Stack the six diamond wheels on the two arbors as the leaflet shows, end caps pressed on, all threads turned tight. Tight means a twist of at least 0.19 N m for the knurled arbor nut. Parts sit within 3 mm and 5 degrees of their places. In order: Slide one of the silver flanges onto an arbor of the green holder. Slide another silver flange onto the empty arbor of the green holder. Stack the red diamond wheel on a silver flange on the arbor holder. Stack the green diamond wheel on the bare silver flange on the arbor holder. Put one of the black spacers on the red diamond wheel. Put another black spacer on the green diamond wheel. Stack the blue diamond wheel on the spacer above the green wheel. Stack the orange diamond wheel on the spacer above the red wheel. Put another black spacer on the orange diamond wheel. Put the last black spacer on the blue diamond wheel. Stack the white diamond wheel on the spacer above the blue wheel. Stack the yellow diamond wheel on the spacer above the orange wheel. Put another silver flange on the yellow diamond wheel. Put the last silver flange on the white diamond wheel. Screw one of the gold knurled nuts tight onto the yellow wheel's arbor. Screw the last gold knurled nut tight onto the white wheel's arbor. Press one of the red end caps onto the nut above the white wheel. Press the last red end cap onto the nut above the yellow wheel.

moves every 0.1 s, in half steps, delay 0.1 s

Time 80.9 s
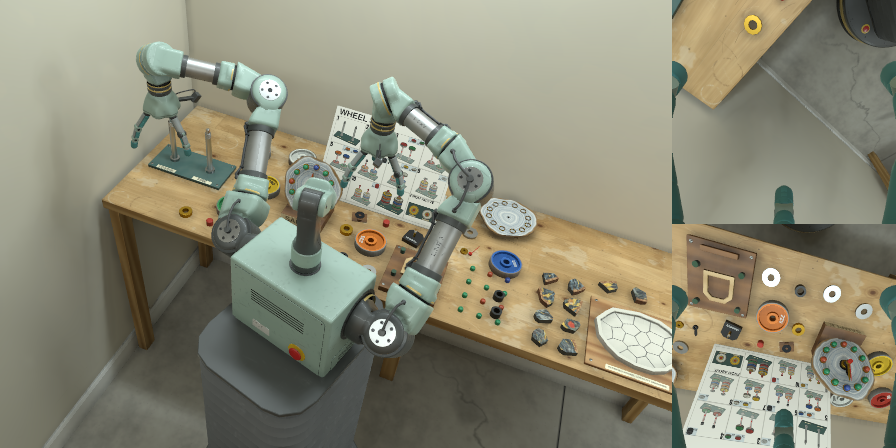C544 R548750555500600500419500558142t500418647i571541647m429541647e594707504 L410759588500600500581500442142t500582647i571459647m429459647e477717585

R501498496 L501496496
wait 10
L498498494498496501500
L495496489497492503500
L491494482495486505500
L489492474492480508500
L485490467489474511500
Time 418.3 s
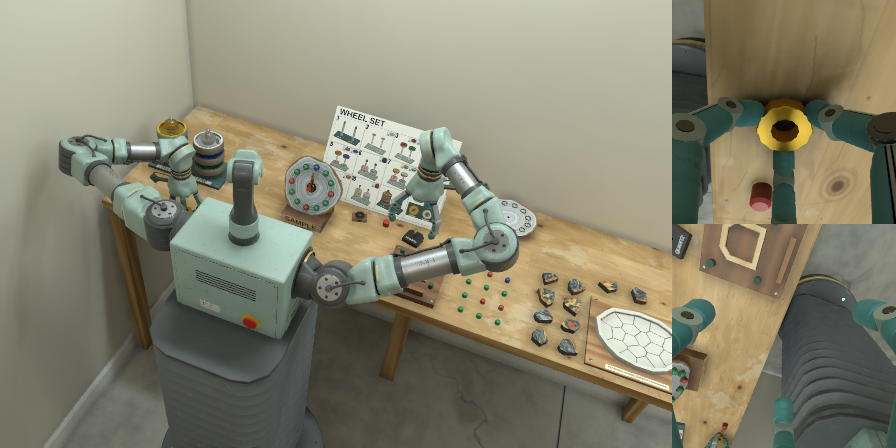C544 R579771542499600500451500413110t500437647i554531647m446531647e610731481 L412845609500600500465500594035t500526646i522488645m478487646e354769573

hold
hold
Lt500492497i491505496
L500494498t500490497i488506495m512508495
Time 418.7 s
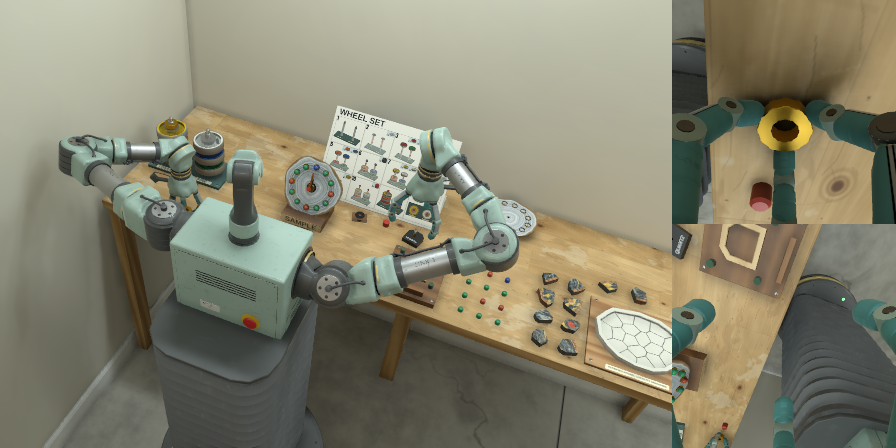C544 R579771542499600500451500413110t500437647i554531647m446531647e610731481 L412845609500600500465500594035t500526645i522488646m478488646e354769573

L500482498t500489496i487507494m514509494
L500466498500498502500
L500448500500492502500
L502432504500482500500t500493498i492505497m509506496
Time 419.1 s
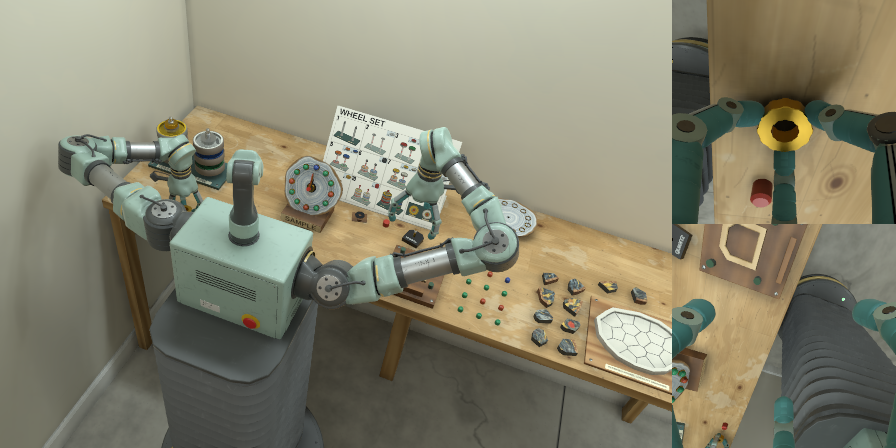C544 R579771542499600500451500413110t500437647i554531647m446531647e610731481 L412843609500600500465500594035t500526645i521487645m478488646e353768573

L502420512500470500500m510506496
L504414518500460500500t500491497i490506496m511507495e508470508
L504418526500454500500t500489496i488507495m513508494e514468514
L506426530500452500500i487507494
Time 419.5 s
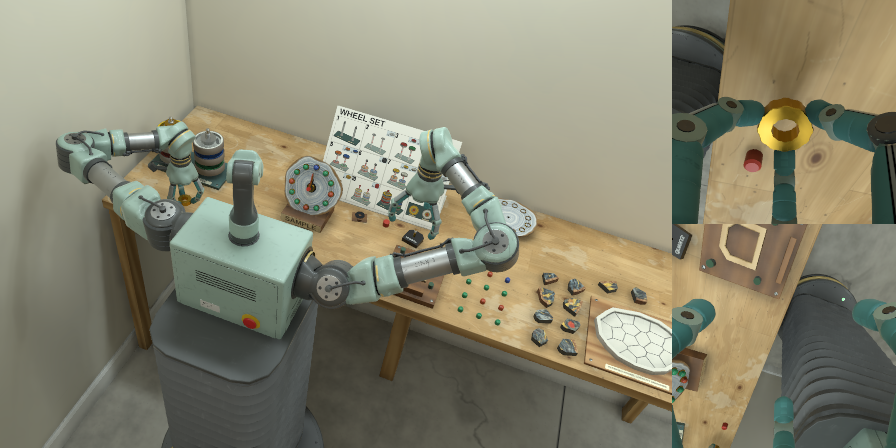C544 R579771542499600500451500413110t500437647i554531647m446531647e610731481 L413832611500600500452500588035t500526646i522488646m478488646e353765573

L506436532500450500500m514509494
L506440534500450500500
L506444534500448500500
L506446536500448500500
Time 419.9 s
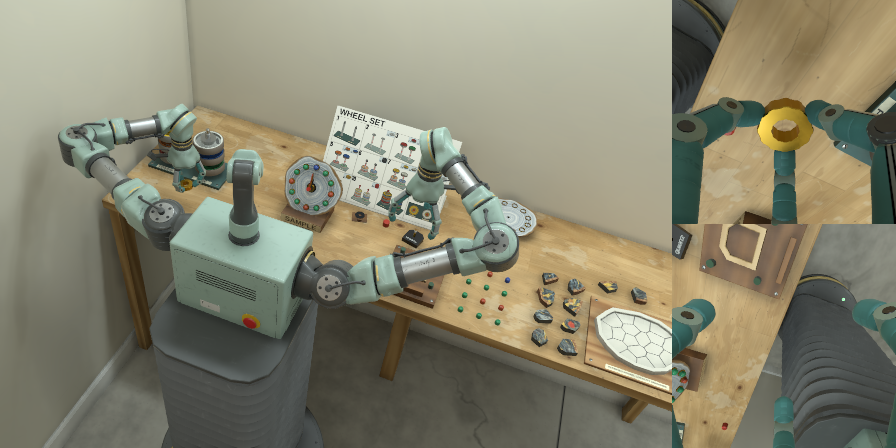C544 R579771542499600500451500413110t500437647i554531647m446531647e610731481 L414821616500600500430500571035t500526646i521488645m478488646e356761576

L506448536500448500500
L506446536500450500500
L506446536500450500500
L506446534500450500500
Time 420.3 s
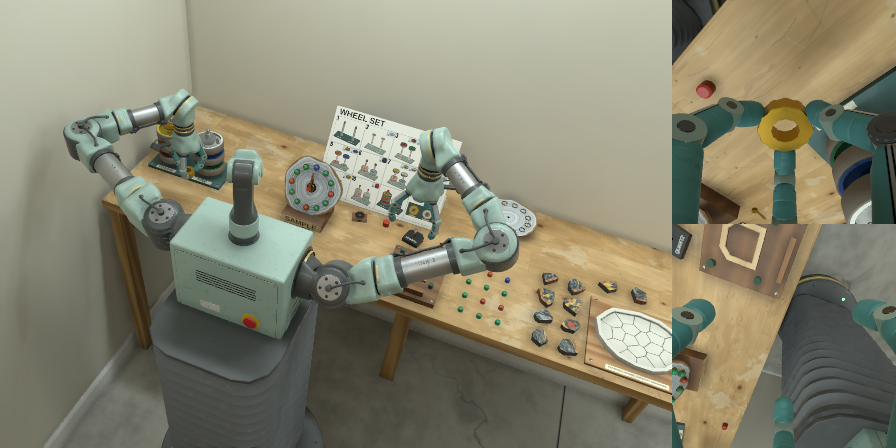C544 R579771542499600500451500413110t500437647i554531647m446531647e610731481 L414813622500600500412500548035t500526646i521488645m478488646e359758579

L506446534502450500500
L506446536502450502500
L506448536502450502500
L506448536500450500500i488508495
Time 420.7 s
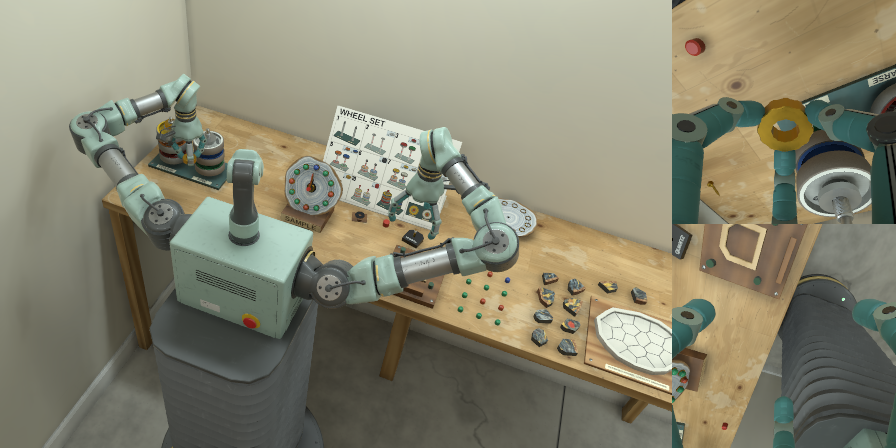C544 R579771542499600500451500413110t500437647i554531647m446531647e610731481 L415805628500600500402500522035t500526646i521488645m478488646e363755582

L508450536500450500500
L508452538500448500500
L508456540500448500500
L508460542500450500500
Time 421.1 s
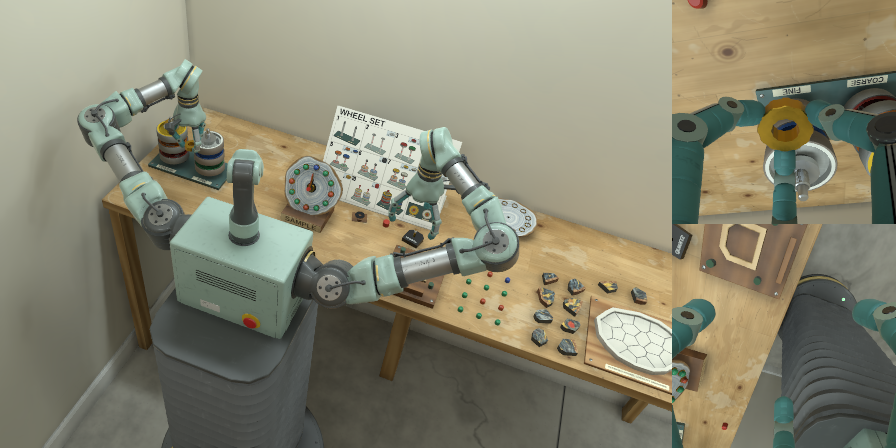C544 R579771542499600500451500413110t500437647i554531647m446531647e610731481 L416797635500600500400500493035t500526646i522488646m478488646e368751585

L506468544502450500500
L507472548502450500500
L507478550502448500500
L509484552500450500500
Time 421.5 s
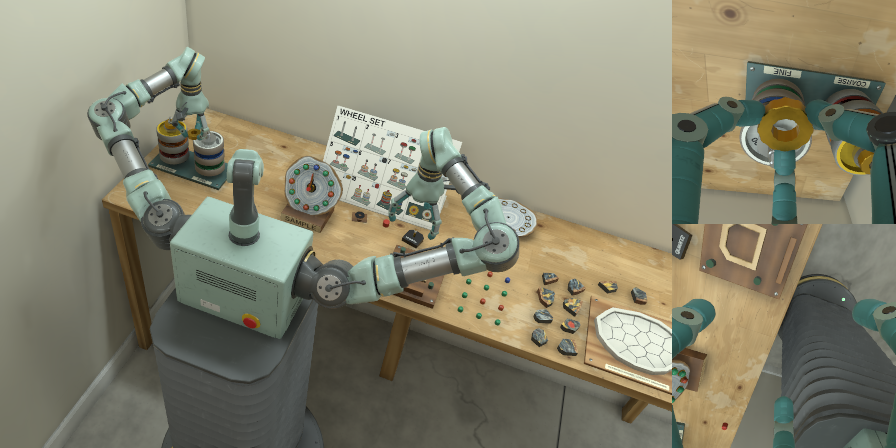C544 R579771542499600500451500413110t500437647i554531647m446531647e610731481 L418792642500600500406500465035t500526646i522488646m478488646e374748589

L509490556500450500500
L509494558500450500500
L509496558502448500500
L507498556502450500500
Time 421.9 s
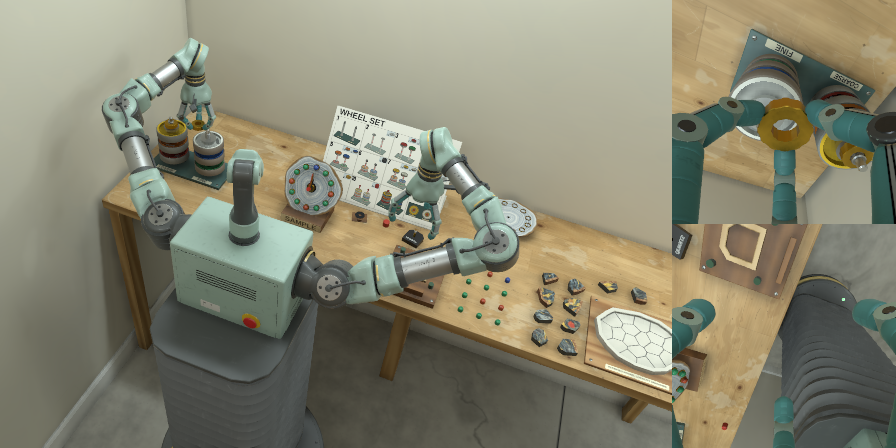C544 R579771542499600500451500413110t500437647i554531647m446531647e610731481 L419790652500600499420500440035t500526646i522488646m478488646e382747594

L507502552502452502500
L505506546500456500500
L506508536500466500500
L504508526502474500500
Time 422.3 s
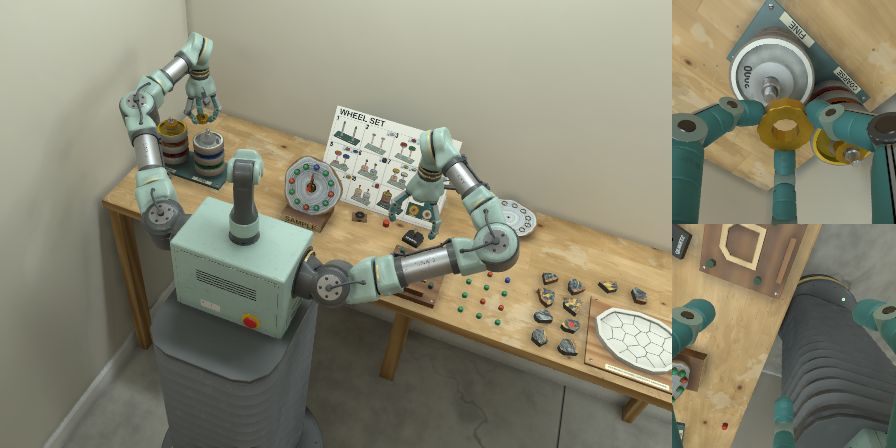C544 R579771542499600500451500413110t500437647i554531647m446531647e610731481 L421791662500600499442500419035t500526646i522488646m478488646e394747599

L502508514
L500506506502490500500t500488495m513509493
hold
L500498496500498500500
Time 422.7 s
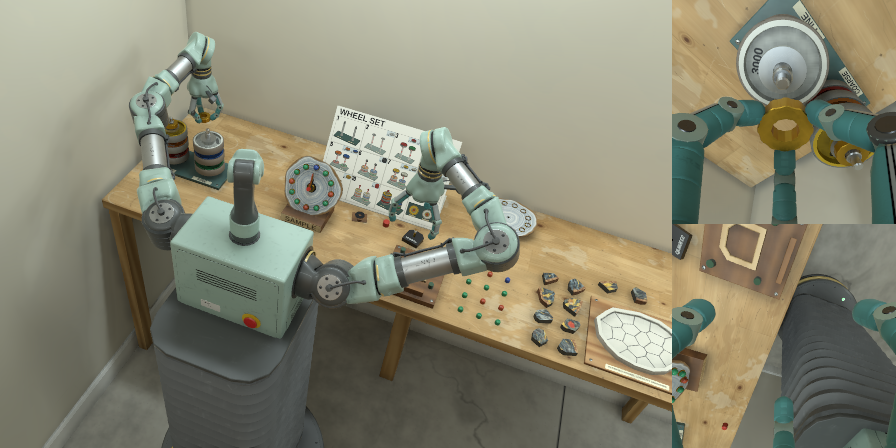C544 R579771542499600500451500413110t500437647i554531647m446531647e610731481 L421792665500600500449500414035t500526646i522488646m478488646e396748600

L500498496
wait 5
L500496494
hold
hold
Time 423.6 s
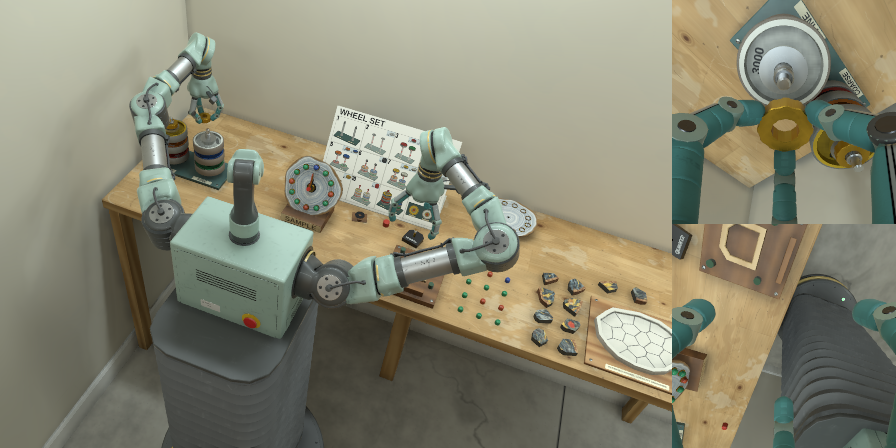C544 R579771542499600500451500413110t500437647i554531647m446531647e610731481 L421793665500600500450500413035t500526646i522488646m478488646e397748600

hold
L508506484
L514518472
L516528468
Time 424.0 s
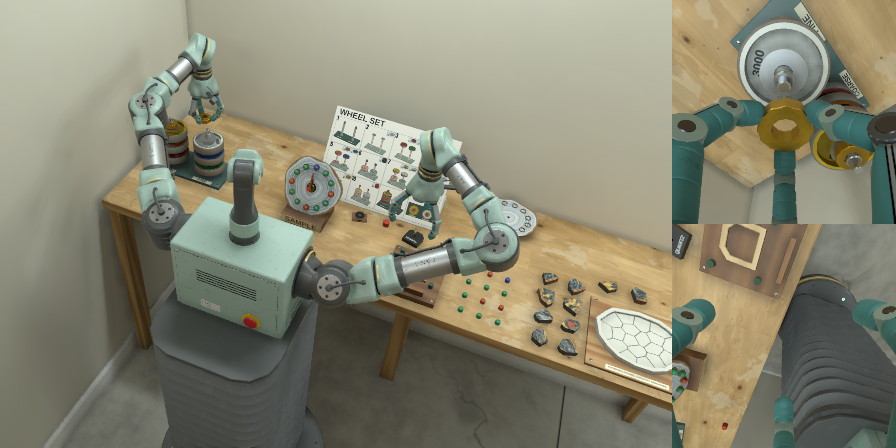C544 R579771542499600500451500413110t500437647i554531647m446531647e610731481 L422793664500600500450500413035t500526646i522488646m478488646e396748600

L512534474
L508536484
L504536490
L500532494i488507495m512510494
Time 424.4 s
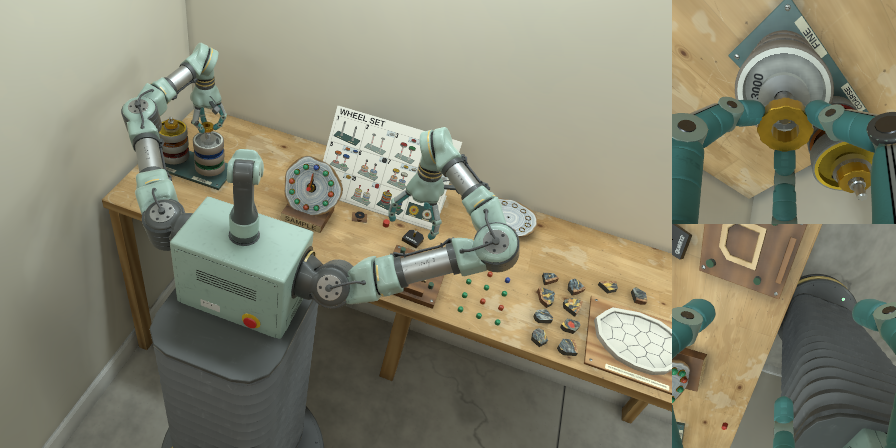C544 R579771542499600500451500413110t500437647i554531647m446531647e610731481 L424799660500600500450500413035t500526646i522488646m478488646e391752599

L500528496
L498524496
L500520496
L500512498
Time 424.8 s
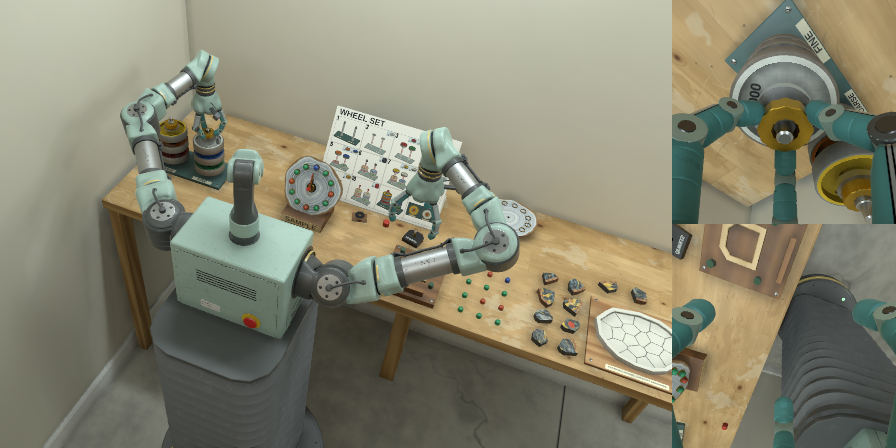C544 R579771542499600500451500413110t500437647i554531647m446531647e610731481 L424804660500600500450500413035t500526646i521488646m478489646e390756599

hold
L498502496
hold
hold
Li489509495m513509494
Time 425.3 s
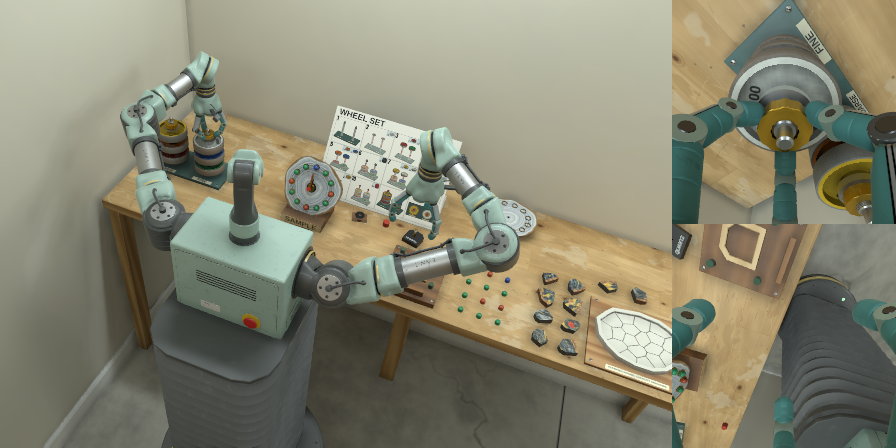C544 R579771542499600500451500413110t500437647i554531647m446531647e610731481 L424805660500600500450500413034t500526645i521487646m478488646e390757599

L498500498500514500500t500483493i482513490m520513489
L500498498500536500500t500482492i480514489m522514488
L500498498500572500500
L500498498500610500500
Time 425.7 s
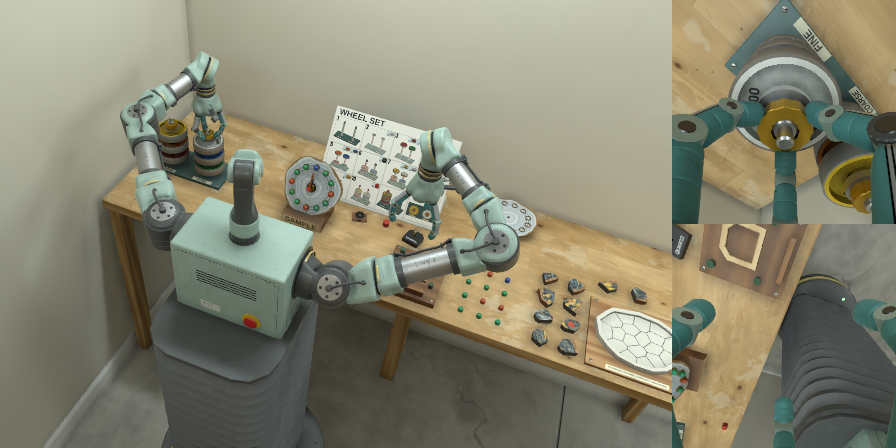C544 R580771542499600500451500413110t500437647i554531647m446531647e610731481 L424805660500600500441500419034t500526645i521488645m478489646e390757599

L500498498500636500500
L500498498500650500500
L500498498500656500500m522513488
L502498496500658500500
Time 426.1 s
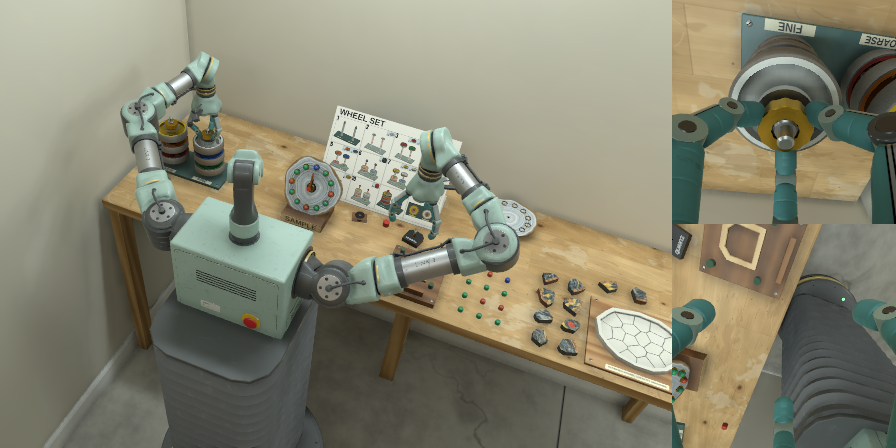C544 R579771542499600500451500413110t500437647i554531647m446531647e610731481 L424805660500600500402500480034t500526645i521488646m478489646e390754599

L502498496500658500500
L502498496500658498500
L502498496498658498500
L502498496498658500500
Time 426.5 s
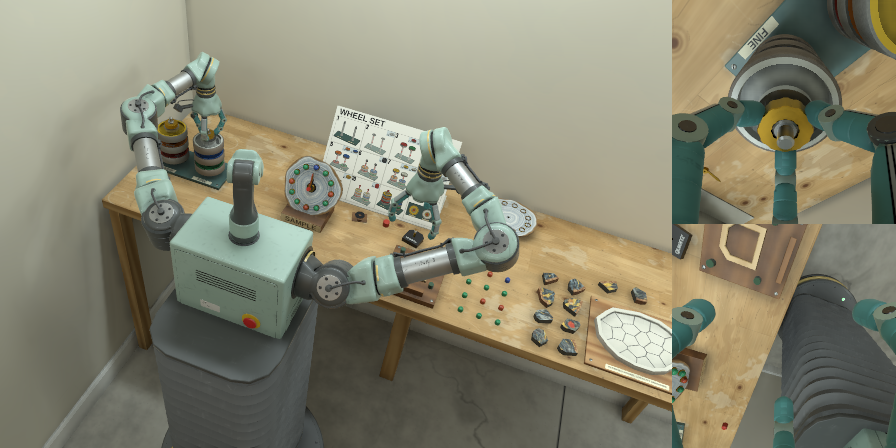C544 R579771542499600500451500413110t500437647i554531647m446531647e610731481 L424805660500600500422500563034t500526645i521488646m478489646e390752598

L502498496500658500500
L502498496500658500500
L502498494500658498500
L502498494500660498500
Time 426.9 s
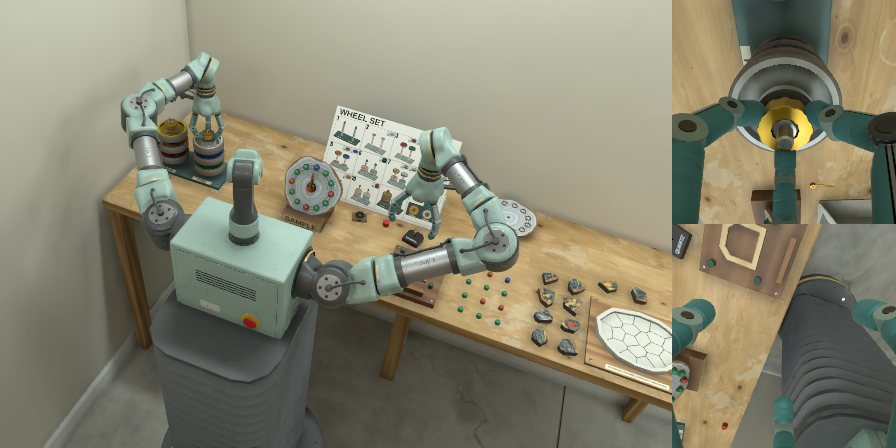C544 R579771542499600500451500413110t500437647i554531647m446531647e610731481 L424806660499600500499500600034t500526645i522488646m479489646e390750598

L500498494500660498500
L500498494500658500500
L500498494500658500500
L500498496498658500500
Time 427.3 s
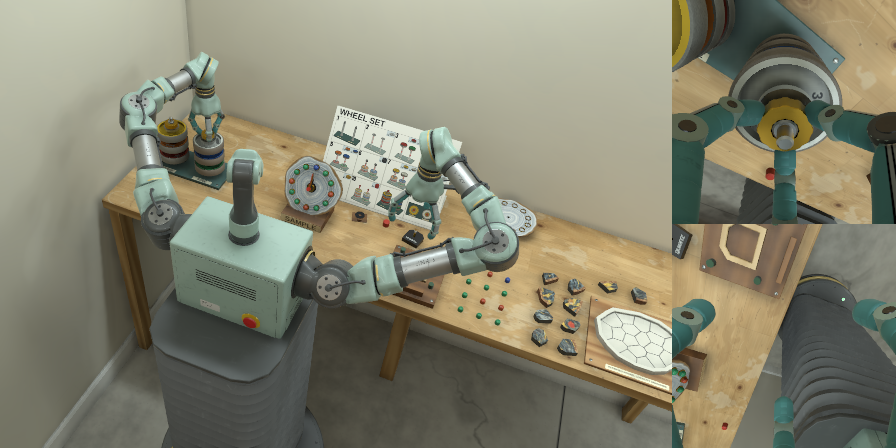C544 R579771542499600500451500413110t500437647i554531647m446531647e610731481 L424806660500600500577500564034t500526645i522488646m479489646e390748597

L500498496498658500500
L500498496498658500500
L500498496500658500500
L500498496500658500500
